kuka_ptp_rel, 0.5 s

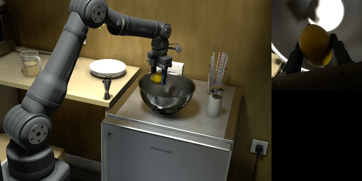R joints 25 42 65 -1 72 8, 598 -273 989, 2 -3 -100, -54 -84 1, 53. Camera -786 -618 1652, 85 27 -45, 33 -94 4

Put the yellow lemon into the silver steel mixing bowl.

PTP_REL {A1 2.69, A2 7.74, A3 -0.76, A4 1.13, A5 -4.94, A6 -7.62}
GRIP(49.4)
